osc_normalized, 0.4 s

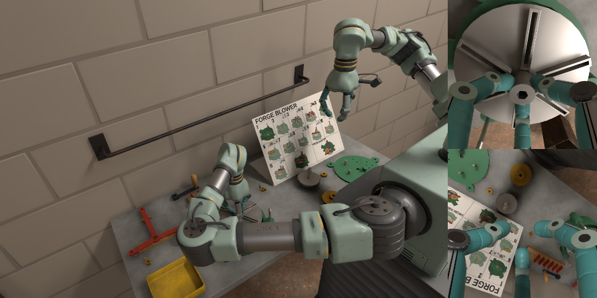R 376 -65 390, 0 0 -100, 0 100 0, 31, tips 0 -24 147, 20 12 147, -20 12 147. L 449 297 117, 1 0 -100, 10 -100 0, 21, tips 0 18 146, 16 -9 145, -16 -9 146. Base. Camera -131 637 876, 71 -39 -59, -54 -84 -10

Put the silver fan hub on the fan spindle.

[0.000, 0.000, 0.000, 0.000, 0.000, 0.000, 0.55, 0.000, 0.000, 0.000, 0.000, 0.000, 0.000, 0.000, 0.000, 0.000, -0.003, -0.002, -0.048, 0.000, 0.000, 0.000, 0.91, 0.000, 0.000, 0.000, 0.000, 0.000, 0.000, 0.000, 0.000, 0.000, 0.000, 0.000, 0.000]
